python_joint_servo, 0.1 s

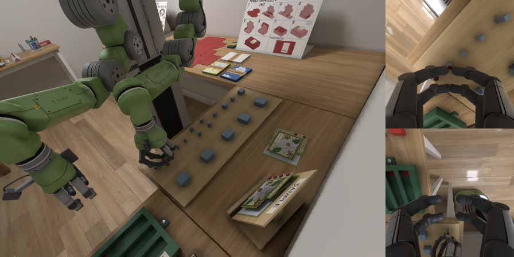R joints 56 -28 97 41 123 146 -114, 300 -515 910, 0 4 -100, -100 -1 0, 22, tips 18 -19 131, 18 19 130, -18 19 131, -18 -19 130. L joints -64 21 41 38 39 -119 -30, 326 -297 832, 5 -5 -100, 70 71 1, 4, tips 19 10 130, 18 -10 131, -18 -6 130, -18 6 130. Torso joints 682. Base. Camera 731 -429 1312, -60 43 -67, 70 69 -18
right.servo_j([0.978, -0.481, 1.684, 0.717, 2.146, 2.541, -1.992])
right.gripper.move(0.022)
right.move_thumb(0.018, -0.019, 0.131)
right.move_index(0.018, 0.019, 0.130)
right.move_middle(-0.018, 0.019, 0.131)
right.move_ring(-0.018, -0.019, 0.130)
left.servo_j([-1.124, 0.374, 0.709, 0.668, 0.675, -2.077, -0.530])
left.gripper.move(0.004)
left.move_thumb(0.019, 0.010, 0.130)
left.move_index(0.018, -0.010, 0.131)
left.move_middle(-0.018, -0.006, 0.130)
left.move_ring(-0.018, 0.006, 0.130)
torso.move(0.682)
base.move(0.000, 0.000, 0.000)

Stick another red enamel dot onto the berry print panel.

right.servo_j([0.978, -0.481, 1.687, 0.717, 2.143, 2.545, -1.996])
right.move_thumb(0.018, -0.020, 0.131)
right.move_middle(-0.018, 0.019, 0.130)
left.servo_j([-1.111, 0.347, 0.753, 0.690, 0.709, -2.134, -0.511])
left.gripper.move(0.000)
left.move_thumb(0.019, 0.006, 0.128)
left.move_index(0.018, -0.003, 0.127)
left.move_middle(-0.018, -0.002, 0.127)
left.move_ring(-0.018, 0.002, 0.127)
torso.move(0.681)
